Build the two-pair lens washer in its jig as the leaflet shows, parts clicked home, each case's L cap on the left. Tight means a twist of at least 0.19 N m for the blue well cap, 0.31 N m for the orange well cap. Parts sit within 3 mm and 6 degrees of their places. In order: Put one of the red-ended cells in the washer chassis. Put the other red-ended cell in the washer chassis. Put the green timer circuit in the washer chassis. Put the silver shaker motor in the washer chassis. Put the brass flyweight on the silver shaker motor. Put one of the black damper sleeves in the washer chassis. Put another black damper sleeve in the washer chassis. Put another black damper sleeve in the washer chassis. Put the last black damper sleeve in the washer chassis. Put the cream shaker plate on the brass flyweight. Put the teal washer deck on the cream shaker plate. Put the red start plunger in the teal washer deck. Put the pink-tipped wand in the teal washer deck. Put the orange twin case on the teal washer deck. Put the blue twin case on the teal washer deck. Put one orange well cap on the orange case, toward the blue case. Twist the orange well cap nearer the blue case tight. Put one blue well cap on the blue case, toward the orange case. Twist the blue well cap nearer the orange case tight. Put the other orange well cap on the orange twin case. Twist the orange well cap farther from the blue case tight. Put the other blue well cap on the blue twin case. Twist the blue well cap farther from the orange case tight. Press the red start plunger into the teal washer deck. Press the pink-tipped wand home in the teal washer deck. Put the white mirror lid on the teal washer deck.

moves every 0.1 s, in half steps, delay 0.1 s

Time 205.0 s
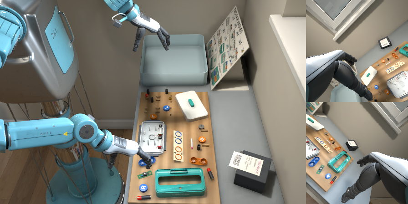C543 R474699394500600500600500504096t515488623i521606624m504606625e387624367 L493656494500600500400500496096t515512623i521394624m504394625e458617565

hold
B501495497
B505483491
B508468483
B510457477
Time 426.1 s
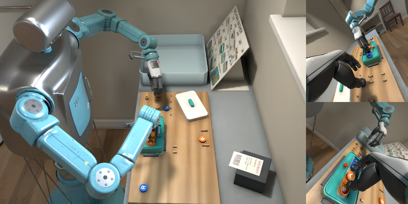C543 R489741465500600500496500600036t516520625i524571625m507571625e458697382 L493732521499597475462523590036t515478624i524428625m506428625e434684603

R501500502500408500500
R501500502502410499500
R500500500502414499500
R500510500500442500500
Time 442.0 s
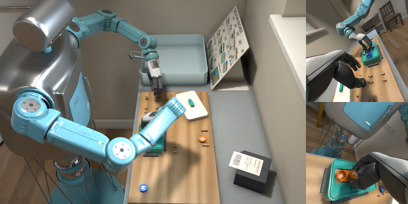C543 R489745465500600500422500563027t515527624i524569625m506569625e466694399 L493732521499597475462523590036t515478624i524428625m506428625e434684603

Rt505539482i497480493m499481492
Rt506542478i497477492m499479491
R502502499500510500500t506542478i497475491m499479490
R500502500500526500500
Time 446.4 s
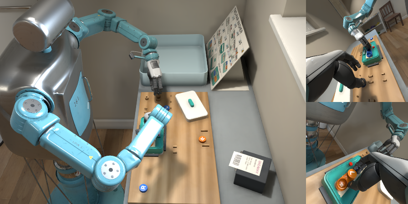C543 R489742465500600500472500596044t517512625i524572626m506570625e459696384 L493732521499597475462523590036t515478624i524428625m506428625e434684603

R503492501500434500500t499506500m500501500
R504498502500418500500t497512500
R502502503500422500500t497512499
R499512503500450500500i499499500
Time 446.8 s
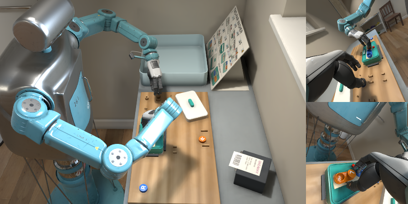C543 R489741465500600500428500569037t516520625i524572626m506571625e466693396 L493732521499597475462523590036t515478624i524428625m506428625e434684603

R500522500
R499522498
R502516499 L500500500
hold
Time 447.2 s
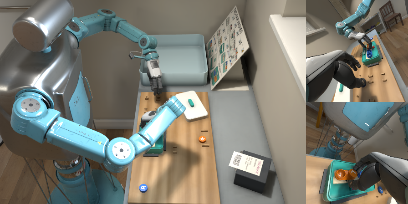C543 R489743466499600501422499563033t516522624i523570625m506571625e466694399 L493732521499597475462523590036t515478624i524428625m506428625e434684603

R503514498
Ri501500500
hold
hold
R503502498t500499500i500502500m500501500
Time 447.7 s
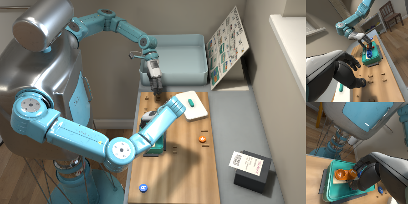C543 R489743466499600501422498563033t516523624i524571625m506571625e466694399 L493732521499597475462523590036t515478624i524428625m506428625e434684603

R503492498i500503500
R503492501499500498500
Ri499502500
R500506500i499500500
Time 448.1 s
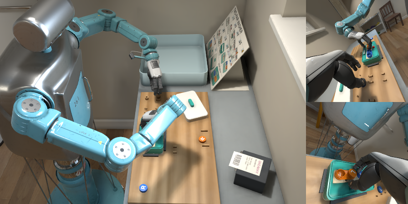C543 R489742466499600500422499562036t516522624i524573625m506572625e467693399 L493732521499597475462523590036t515478624i524428625m506428625e434684603

R500512500i500498500
R500514500t500503500i500499500m500498499
R500518500t500506499i500498500m500496499
Rt500507499i499498500
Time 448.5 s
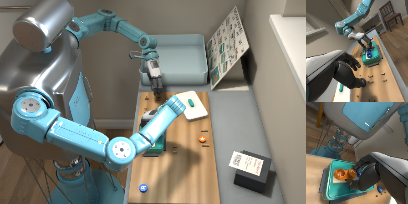C543 R489743466500600500422500563035t516522624i524573625m506571625e466693399 L493732521499597475462523590036t515478624i524428625m506428625e434684603

R499518498t500508499i499497500
Rt499499501i500499500m500503501
Rt499498501i500498500
R498516501m500503501
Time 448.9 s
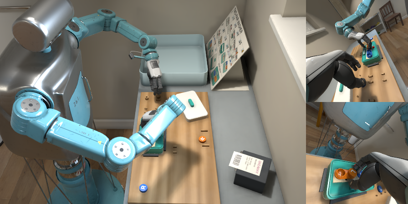C543 R490743466501600500422501563035t516523624i524573625m506571625e466693399 L493732521499597475462523590036t515478624i524428625m506428625e434684603

R500506500i500498500m500501500
R499494498501502502500
R496488498501506494500t499499501
R490484499501508483500e495490467
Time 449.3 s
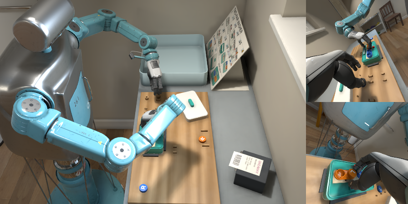C543 R489741466502600500423502564036t515521625i524571625m506572625e466693397 L493732521499597475462523590036t515478624i524428625m506428625e434684603

R486490500501512476500e491490458
R486498500500516471500t500501499
R486500500501516473500i500501500
R486500500503512476500
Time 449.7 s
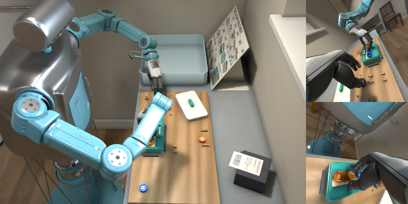C543 R487740465522597498432517572035t515522624i524571625m506572625e464692389 L493732521499597475462523590036t515478624i524428625m506428625e434684603

R492500498503506486500
R497500499501502494500
hold
hold
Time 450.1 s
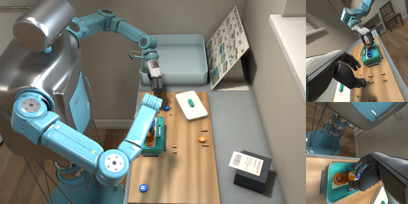C543 R486740465529596499436520574035t515522624i524572625m506572625e462692386 L493732521499597475462523590036t515478624i524428625m506428625e434684603

hold
R503508501
R504514499
R504518499
R503516501
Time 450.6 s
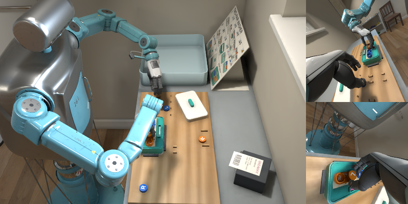C543 R487742465529596499436520574035t515522624i524572625m506572625e462693386 L493732521499597475462523590036t515478624i524428625m506428625e434684603

R501510502
hold
R502506499
Rt500502501i500499501m500497500
Rt500504501i500497501m500495500
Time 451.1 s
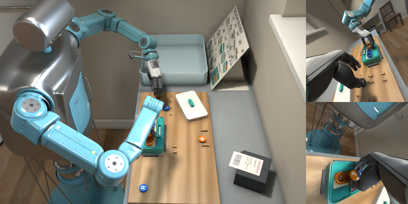C543 R487743466528596499435520574034t515522624i524570625m506572625e462694386 L493732521499597475462523590036t515478624i524428625m506428625e434684603

Rt500504500i500496500m500495500
Rt500506500i500495500m500495500
Rt500502500i500494500m500495500
Ri500499500m500495500
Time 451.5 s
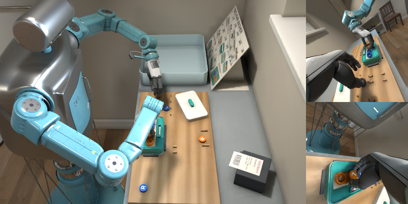C543 R487743466528596499435519574027t515525625i524568626m506566626e462694387 L493732521499597475462523590036t515478624i524428625m506428625e434684603

Rt501507498i500498499m500498499
Rt502517496i499494498m500495498
Rt502524492i499489497m499491496
Rt502525492i499488497m499490496
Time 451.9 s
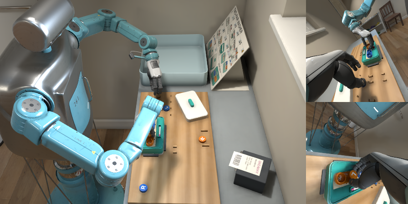C543 R487743466528596499435520574024t515527624i524567625m506565625e462694387 L493732521499597475462523590036t515478624i524428625m506428625e434684603

Ri498487496m499489495
hold
hold
R503504498499500506500t504523492
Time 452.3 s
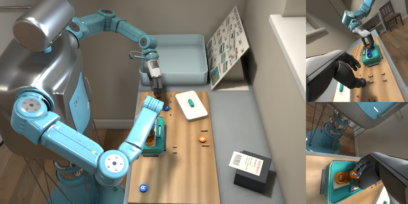C543 R487743466529596499435520574023t514528624i523567625m505564625e462694387 L493732521499597475462523590036t515478624i524428625m506428625e434684603

R504502499499500513500
R504500499499500517500
R504498499501500516500
R504498499500500514500
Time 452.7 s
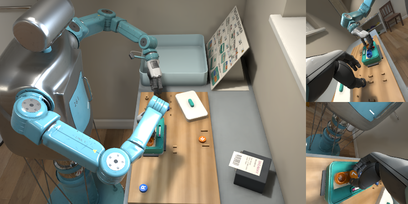C543 R487743466518598499434513574023t514528624i523567625m505564625e463694389 L493732521499597475462523590036t515478624i524428625m506428625e434684603

R504498499500500514500
R504498499501500516500
R504496499501500516500
R503498501501500516500
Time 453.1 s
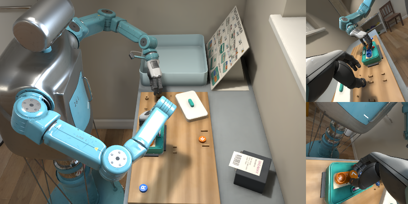C543 R488742465507600500433505574023t515528624i523567625m505564625e464694392 L493732521499597475462523590036t515478624i524428625m506428625e434684603

R502498499500500514500
R500498500499500510500
hold
hold
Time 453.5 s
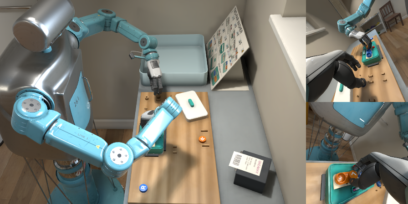C543 R488742466500600499432500574023t515528624i523567625m505564625e465694394 L493732521499597475462523590036t515478624i524428625m506428625e434684603

hold
hold
R502502499501498504500
R502502499501498509500
R503504501501498509500t502522493i499486496
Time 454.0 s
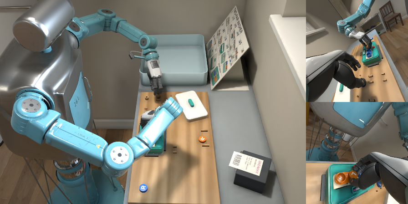C543 R488742466496600500432498573022t515528624i523567625m505564625e465694396 L493732521499597475462523590036t515478624i524428625m506428625e434684603

R503508501
hold
hold
hold
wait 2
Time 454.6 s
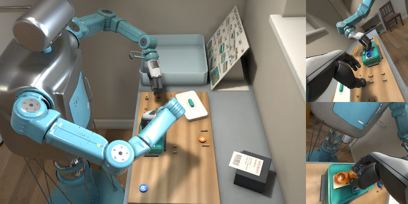C543 R488742466495600500431496573022t515529624i524567625m505564625e465694397 L493732521499597475462523590036t515478624i524428625m506428625e434684603

R499504498501496497500
R497502499501490494500
R496502501500488493500
R496502501500488493500
hold
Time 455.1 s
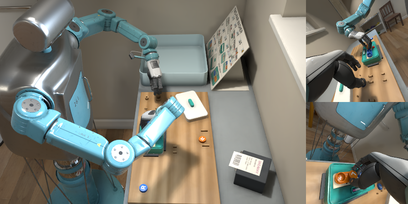C543 R488742466498600500427499568022t515528624i524567625m505564625e466694397 L493732521499597475462523590036t515478624i524428625m506428625e434684603

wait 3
Rt500522493m501491496
hold
R499504498
hold
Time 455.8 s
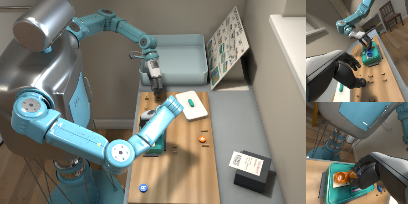C543 R488742466500600500426500567022t516528624i524567625m507564625e466694397 L493732521499597475462523590036t515478624i524428625m506428625e434684603

hold
R502504499499500503500
R503506498500502507500
R506508498500504507500
R506508498499504506500
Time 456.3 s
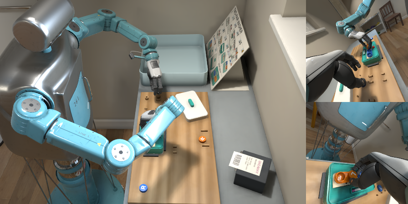C543 R488742466496600500427497568022t516528624i524567625m507564625e466694398 L493732521499597475462523590036t515478624i524428625m506428625e434684603

hold
hold
hold
hold
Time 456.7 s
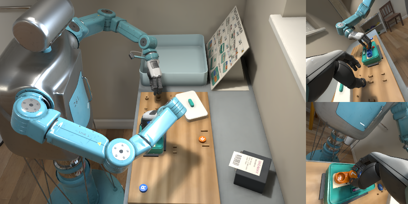C543 R488742466494600500428495569022t515528624i525566625m507565625e466694398 L493732521499597475462523590036t515478624i524428625m506428625e434684603

hold
R504508499499506498500
R507508500499510498500
R506508498499508498500
R506508498
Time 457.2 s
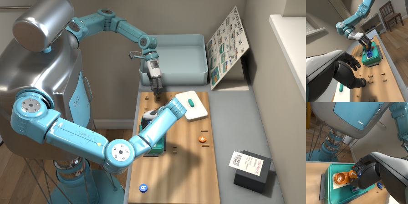C543 R489742466494600500431496572022t515529624i525566625m507565625e466694398 L493732521499597475462523590036t515478624i524428625m506428625e434684603

hold
hold
hold
R502508499499506498500
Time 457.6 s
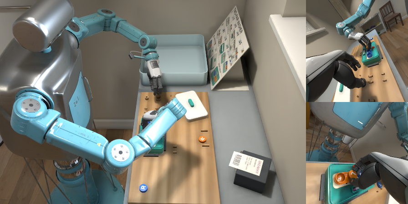C543 R489742466494600500431495572022t515529624i525566625m507565625e466694398 L493732521499597475462523590036t515478624i524428625m506428625e434684603

R499508498499510498500
R499508498499510498500
R499508498499508498500
Rm499488495
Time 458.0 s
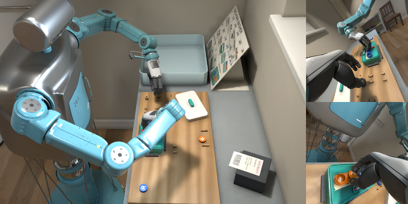C543 R488743466494600500436496577020t514530624i524563624m507565625e465695396 L493732521499597475462523590036t515478624i524428625m506428625e434684603

R500504500500502500500
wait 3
Lt504498500i500496500
Lt529484498i501481500m500487503
Rt503521493 Lt548463485i502451490m500461502
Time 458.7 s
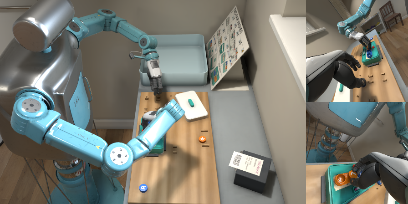C543 R488743466494600500436496577019t514530624i524563624m507565625e465695395 L493732521499597475462523590036t518478625i524426625m506427625e434684603

Lt547445468i502441478m499441492
Lt520438456i501453475m498440479
Lt493449462i500478484
Lt488471477i500493493
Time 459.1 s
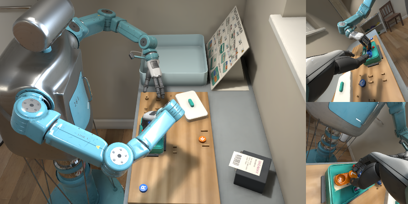C543 R488743466494600500436496577019t514530624i524563624m507565625e465695395 L493732521499597475462523590039t571416589i526363604m505362615e434684603

Lt493491493i499503502m499497498
Lt498507506i493523517m499522513
Lt493522514i490555526m499569514
Lt482535513i493577520m501596481
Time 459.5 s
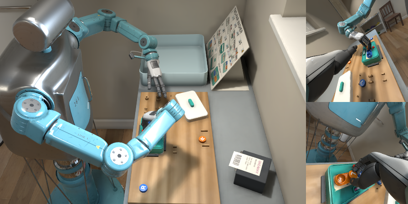C543 R488743466494600500436496577019t514530624i524563624m507565625e465695395 L493732521499597475462523590017t559402579i522374613m504366618e434684603

Lt469544501i498570505m502576454
Rt504521493m499487495 Lt471536494i501540497m502535454
Lt480524493i500512498m501507477
Lt490512496i500501500m501501492
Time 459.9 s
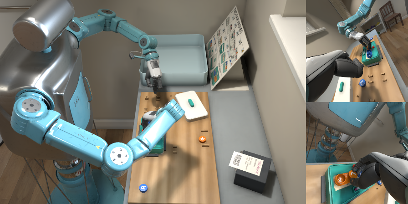C543 R488743466494600500436496577019t514530624i524563624m506565625e465695395 L493732521499597475462523590000t531447585i518455624m506456579e434684603

Lt493505497i499494502
Rt502511497i499495499m500494498 Lt493506498i499493501
R500502500t499500500i499500500m501500500e502494496
Rt500499500i500501500m500501500 Lt497503497i500501499
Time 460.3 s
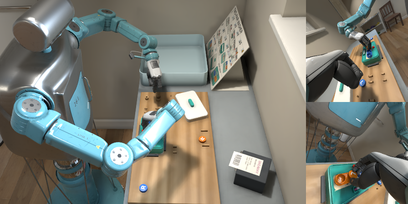C543 R488743466494600500436496577020t515529624i524563625m506565625e465695395 L493732521499597475462523590000t524454584i517452624m506457574e434684603

Rt500499500i500502500m500501500 Li499500500
Rt500498500i500503500m500502500 Lt498501498i500501500
Rt500498500i500504500m500502500 Lt499500499i500501501
R500488500t500496500i500506501m500504500 L500500486503504501500i500500501
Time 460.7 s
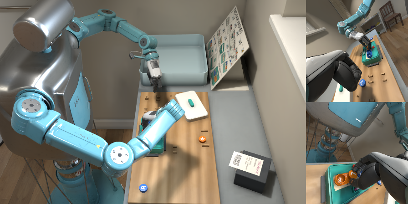C543 R488743466494600500436496577024t514527624i524565624m506568625e465694395 L493732521499597475462523590000t522456581i517452624m506457574e434684603

R502462499t500495500 L499500462506510498500i500502500e531508482
R502448482502514499500i500502500m500502500 L498500436511518495500i500501500e551514468
R501454454506536498500i500501500 L496500418514524496500
R497470420510558501500 L495498410516528494500i500499500
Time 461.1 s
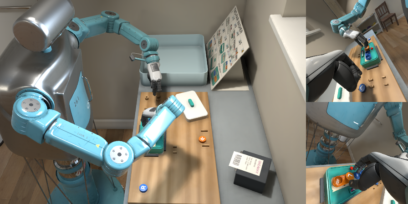C543 R489735463495600501442496582033t514523624i524570625m506571625e463692387 L493733512499598481472518594000t521456581i517453624m506457574e444687596

R498486393513576501500 L497498406516528494500
R499496383517586503500i500501500 L497498408517526496500
R497500384516588506500e372482376 L497498408517526496500i500498501
R498502393516580509500e382468403 L497506420513524498500i500498501
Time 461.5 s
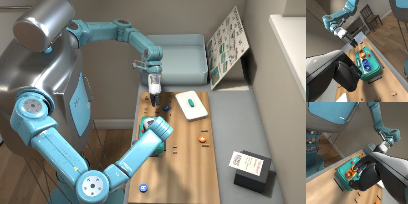C543 R488732441498599514496486599033t514522624i524571625m506571625e440691358 L492732493499600493492507599000t521456581i518455624m506457574e460691580

R499502409514566510500 L498518436512520499500
R499502431510550508500 L499530460507512500500
R500500450506536506500 L499536481502506499500
R500500471505522504500t501500501 L498532497
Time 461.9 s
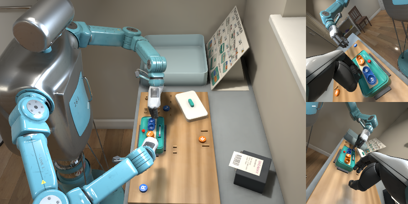C543 R488732424501597523541479589034t514522624i524571625m506571625e423684347 L492737481499600501505500600000t521456580i518453624m506457574e466693569

R499500488 L498516501
hold
hold
hold
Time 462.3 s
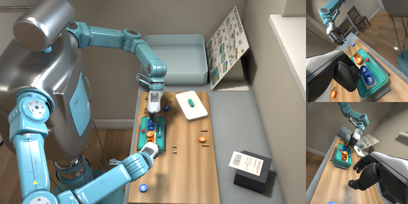C543 R488732421501597525547478586034t515522625i524571625m506571625e421683346 L492740481500600500505500600000t521456580i518453624m506457574e465695569

hold
L505508504
L507516507
L504518507
L502514503
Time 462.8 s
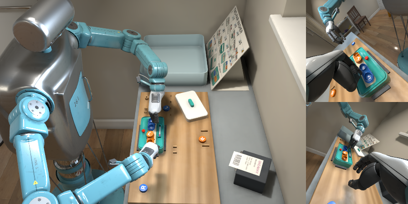C543 R488732421501597525547478586034t515522625i524571625m506571625e421683346 L493742482500600500505500600000t521456580i518453624m506457574e465695569

L501514502
L500514500
L500518500i499498500
L501520502
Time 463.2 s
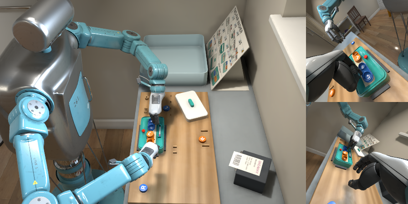C543 R488732421501597525547478586034t515522625i524571625m506571625e421683346 L493745482500600500505500600000t521456580i518454624m506457574e464696569

L500514500i499497501
Li499497501
hold
Li499495501
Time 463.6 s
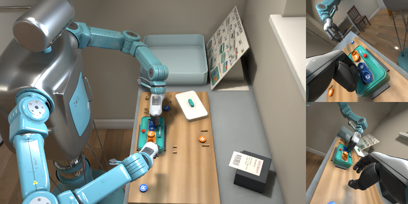C543 R488732421501597525547478586034t515522625i524571625m506571625e421683346 L493745481500600499505501600000t521456580i518454624m506457574e464697569

Li499496501
Li499498501
Li499497502
hold
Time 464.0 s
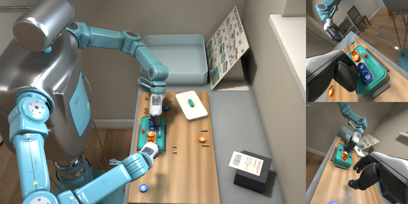C543 R488732421501597525547478586034t515522625i524571625m506571625e421683346 L493745482500600500505500600000t521456580i518454624m506457574e464697569

L498504501i499495502
L498484501i499494502
L498462504e508476509
L499444517497494499500i500499500
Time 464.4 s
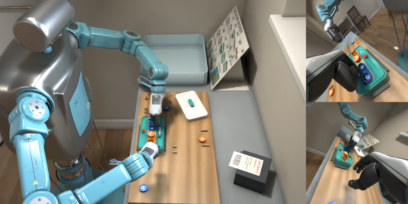C543 R488732421501597525547478586034t515522625i524571625m506571625e421683346 L493742482500600500505500600000t521456580i517449625m506457574e465695570

R500500500 L500442536494488499500i500502499
L501460569488478501500i500503499
L501484598483470504500i500503499
L500496611480466506500i500501500
